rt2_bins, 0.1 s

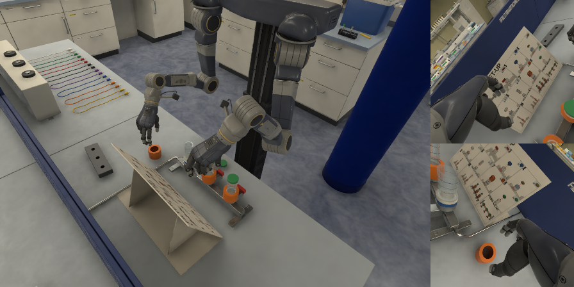R 441 -158 121, 0 0 -100, 86 50 0, 75, tips 15 2 124, 24 92 126, 7 92 125, -10 40 66, -21 39 59. L 501 239 282, 0 0 -100, -90 44 0, 56, tips 15 -11 124, 24 -82 126, 6 -82 125, -10 -40 66, -22 -39 59. Base. Camera 874 627 895, -53 -50 -68, -71 70 4

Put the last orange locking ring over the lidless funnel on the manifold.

0 128 128 128 128 128 128 53 128 128 128 128 128 128 128 128 128 128 128 128 128 128 128 128 128 128 128 128 128 106 128 128 128 128 128 128 128 128 128 128 128 128 128 128 128 128 128 128
